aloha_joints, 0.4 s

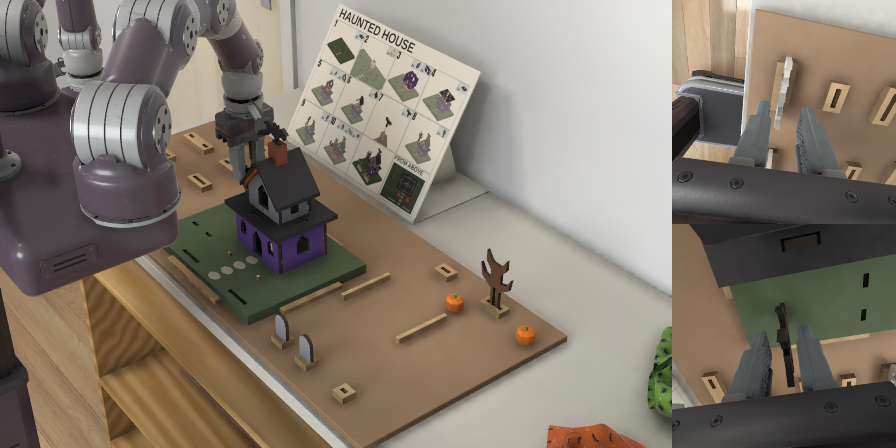R joints -42 67 19 51 0 43 -49, 443 164 112, 0 1 -100, -100 -2 0, 28. L joints 50 67 -9 119 2 3 -142, 283 458 94, 0 0 -100, 100 1 0, 28. Torso joints 848. Base. Camera -433 -1339 1107, 49 69 -54, 81 -59 -2
[0.879, 1.170, -0.161, 2.083, 0.035, 0.048, -2.477, 0.30, -0.742, 1.164, 0.337, 0.887, 0.007, 0.745, -0.851, 0.30, 0.848, 0.000, 0.000, 0.000]

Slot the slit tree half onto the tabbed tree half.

[0.880, 1.170, -0.160, 2.083, 0.036, 0.047, -2.478, 0.30, -0.737, 1.053, 0.346, 0.955, 0.007, 0.779, -0.855, 0.30, 0.848, 0.000, 0.000, 0.000]
